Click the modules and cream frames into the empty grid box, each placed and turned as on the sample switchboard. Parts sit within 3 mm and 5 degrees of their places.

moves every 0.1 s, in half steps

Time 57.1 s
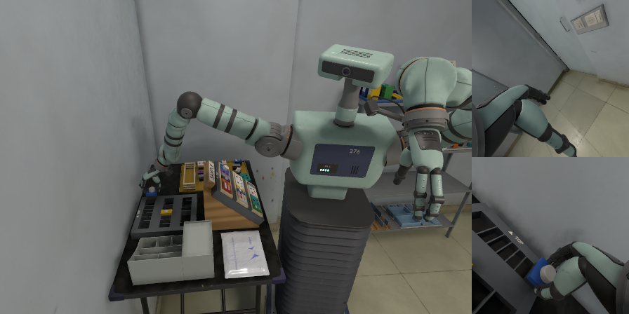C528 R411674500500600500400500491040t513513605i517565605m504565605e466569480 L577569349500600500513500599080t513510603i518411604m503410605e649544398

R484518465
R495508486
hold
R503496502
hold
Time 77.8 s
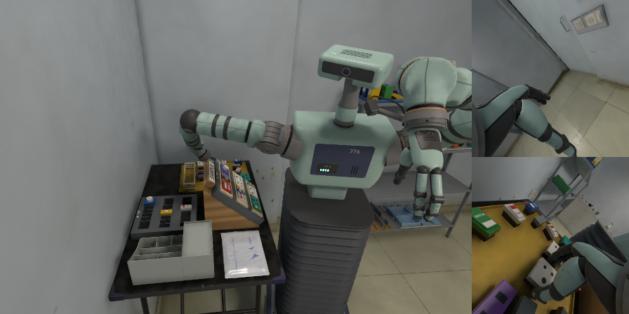C528 R479685555500600500599500512051t513507605i518571605m504571606e463591498 L577569349500600500513500599080t513510603i518411604m503410605e649544398

Ri500495500m500495500
Rt500504500i500495500m500494500
Rt500504500i500495500m500494500
Rt500499500i500498500m500500499
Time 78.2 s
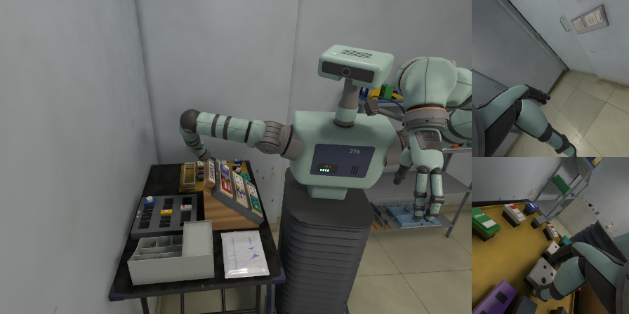C528 R479685555500600500599500512043t513510605i518566605m504565606e463591498 L577569349500600500513500599080t513510603i518411604m503410605e649544398

Rt500508499i500496500m500498499
Rt501517497i500492498m500496498
Rt502524495i500487497m500492498
hold
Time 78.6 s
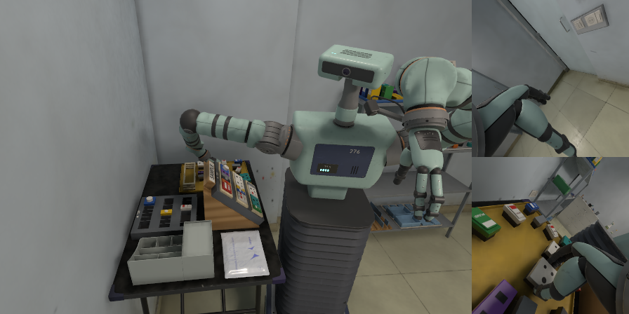C528 R479685555500600500599500512040t513512604i518565605m504565605e463591498 L577569349500600500513500599080t513510603i518411604m503410605e649544398

R502490501t501522495i499485497m500490498
R502478501
R502464501
R502452501
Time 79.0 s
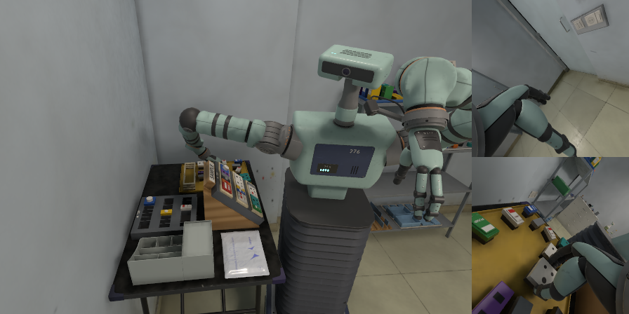C528 R479681555500600500599500512039t513512604i517564605m503564605e463588497 L577569349500600500513500599080t513510603i518411604m503410605e649544398

R492450501
R474458498
R450470490
R428480483500502500500
